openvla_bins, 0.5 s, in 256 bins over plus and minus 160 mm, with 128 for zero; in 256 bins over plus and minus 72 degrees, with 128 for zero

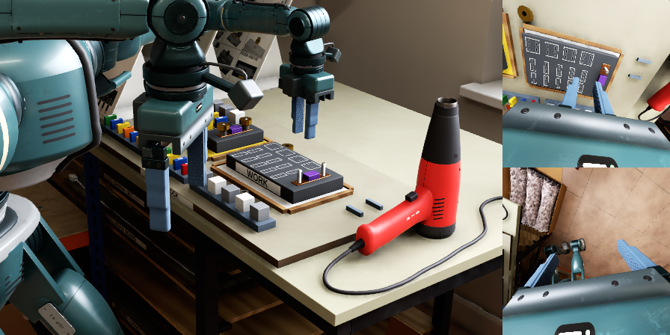R -80 32 933, -1 92 40, -26 38 -89, 110. L 102 -74 1624, -2 92 40, 59 33 -74, 27. Base. Camera 1491, 1 -92 -40

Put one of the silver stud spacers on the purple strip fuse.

128 128 128 128 128 128 255 97 89 210 128 128 128 62 128 128 128
